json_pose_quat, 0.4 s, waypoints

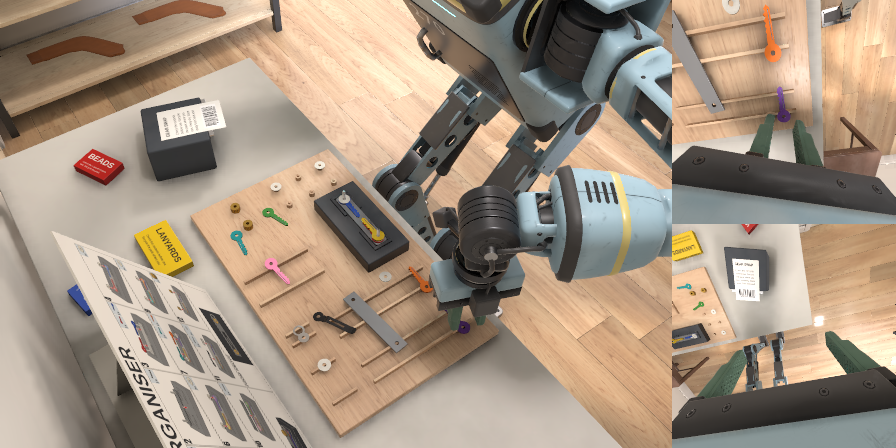R 438 -249 339, 0 0 -100, 0 -100 0, 110. L 402 418 51, 0 0 -100, -93 37 1, 27. Base. Camera 800 732 860, -33 -54 -78, -84 55 -3
{"right": {"position": [0.438, -0.249, 0.339], "rotation": [0.000, -1.000, 0.000, 0.000], "gripper": 0.110}, "left": {"position": [0.402, 0.418, 0.051], "rotation": [0.001, 0.562, -0.827, -0.003], "gripper": 0.027}, "base": [0.000, 0.000, 0.000]}

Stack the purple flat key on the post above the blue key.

{"left": {"position": [0.403, 0.419, 0.030]}}
